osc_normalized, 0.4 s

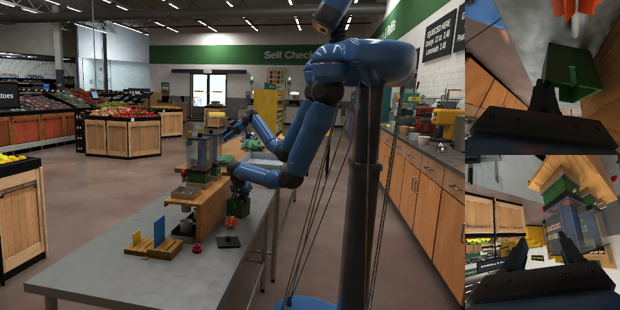R 559 -381 382, 67 50 -56, -60 80 -1, 61. L 398 -166 99, -21 -51 -84, 93 -36 -1, 3. Base. Camera 237 1520 634, 13 -97 -18, -99 -14 3

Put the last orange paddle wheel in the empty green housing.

[-0.409, 0.196, -0.147, -0.208, 0.060, -0.038, -0.18, -0.044, 0.114, 0.492, -0.072, 0.083, 0.125, 1.00, 0.000, 0.000, 0.000]
